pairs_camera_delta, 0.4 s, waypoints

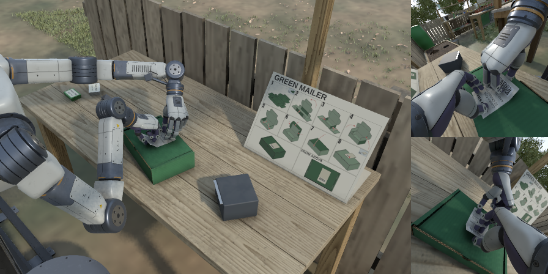R -200 9 1343, 6 74 67, 82 -42 39, 14, tips 15 32 124, 23 61 125, 6 61 125, -10 40 66, -21 39 60. L -141 -16 1370, -31 84 44, -40 -54 74, 33, tips 15 -23 125, 24 -71 125, 6 -71 125, -10 -40 66, -22 -39 60. Base. Camera 956, -1 -77 -64

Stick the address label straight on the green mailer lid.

R: position x=-1 y=-1 z=-2 rotation rx=-0.1 ry=+0.0 rz=+0.0 grip=+1 thumb thumb_x=+0 thumb_y=-1 thumb_z=+0 index index_x=+0 index_y=+1 index_z=+0 middle middle_x=+1 middle_y=+0 middle_z=+1 ring ring_x=+0 ring_y=+0 ring_z=+0 little little_x=+0 little_y=+0 little_z=+0 | L: position x=-1 y=+7 z=+7 rotation rx=+0.1 ry=-0.5 rz=-0.1 grip=+3 thumb thumb_x=-5 thumb_y=+3 thumb_z=-1 index index_x=+0 index_y=+0 index_z=+1 middle middle_x=-1 middle_y=-1 middle_z=+1 ring ring_x=+0 ring_y=+0 ring_z=+0 little little_x=+0 little_y=+0 little_z=-1 | base forward=+0 left=+0 turn_left=+0.0
